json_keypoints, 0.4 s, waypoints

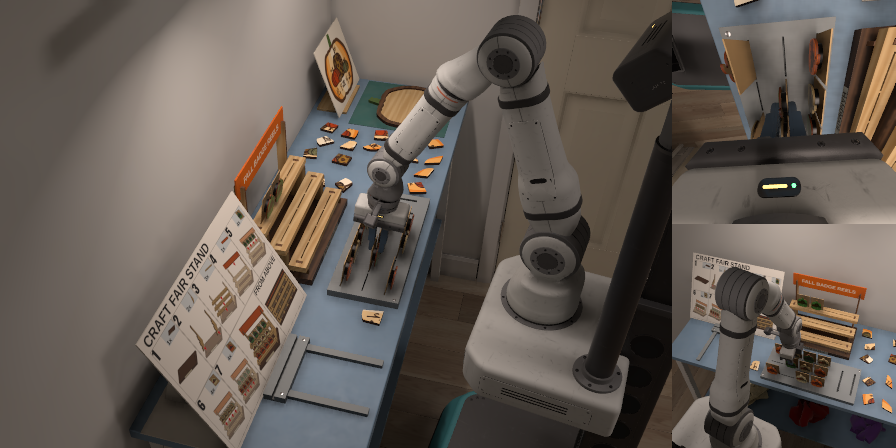R 431 -17 858, 8 0 -100, 99 13 8, 12. Camera 1 1181 2010, 31 -69 -65, -92 -40 -1
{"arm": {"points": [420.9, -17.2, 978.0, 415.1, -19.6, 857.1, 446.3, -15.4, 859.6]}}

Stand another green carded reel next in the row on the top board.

{"arm": {"points": [423.6, -19.0, 1046.1, 423.7, -20.6, 925.7, 443.4, -17.9, 927.3]}}
